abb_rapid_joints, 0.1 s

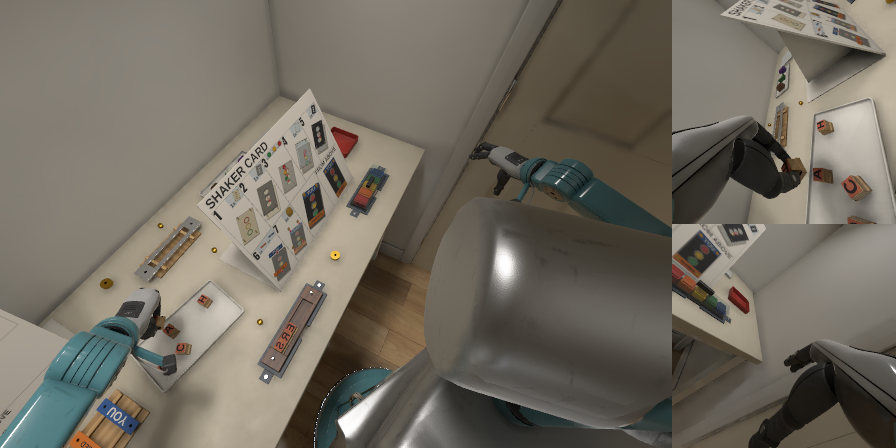R joints -49 56 56 130 40 -46 24, 398 -522 931, 29 -25 -92, 95 -7 32, 96, tips 15 -12 123, 21 106 124, 4 106 125. L joints 94 79 -97 122 54 -47 26, 493 337 896, 12 18 -98, -89 45 -3, 6, tips 15 -32 124, 16 -61 125, 7 -44 67. Torso joints 257. Base. Camera 167 146 1528, 43 -33 -84, -55 -83 4
T_ROB_R: MoveAbsJ [-48.9,56.1,55.8,130.1,40.2,-46.4,24.1], vmax, fine, tool0;
T_ROB_R: g_MoveTo 96.0;
T_ROB_R: Set_thumb [15.1,-12.0,123.1];
T_ROB_R: Set_index [21.2,105.7,124.2];
T_ROB_R: Set_middle [4.1,106.4,125.3];
T_ROB_L: MoveAbsJ [93.7,79.0,-97.3,121.9,53.8,-47.1,26.1], vmax, fine, tool0;
T_ROB_L: g_MoveTo 6.0;
T_ROB_L: Set_thumb [15.4,-31.5,124.0];
T_ROB_L: Set_index [15.9,-61.0,125.3];
T_ROB_L: Set_middle [6.8,-44.1,67.4];
Set_torso [256.7];
Set_base [0.0,0.0,0.0];

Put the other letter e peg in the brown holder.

T_ROB_R: MoveAbsJ [-48.9,56.0,55.9,130.1,40.3,-46.3,24.0], vmax, fine, tool0;
T_ROB_R: Set_thumb [15.0,-12.0,123.1];
T_ROB_R: Set_index [21.2,105.6,124.3];
T_ROB_R: Set_middle [4.0,106.3,125.3];
T_ROB_L: MoveAbsJ [92.7,72.0,-93.7,125.0,52.1,-56.5,49.1], vmax, fine, tool0;
T_ROB_L: g_MoveTo 0.0;
T_ROB_L: Set_thumb [16.2,-42.0,121.1];
T_ROB_L: Set_index [17.4,-50.2,122.1];
T_ROB_L: Set_middle [6.8,-44.1,64.7];
Set_base [0.0,-0.1,0.0];
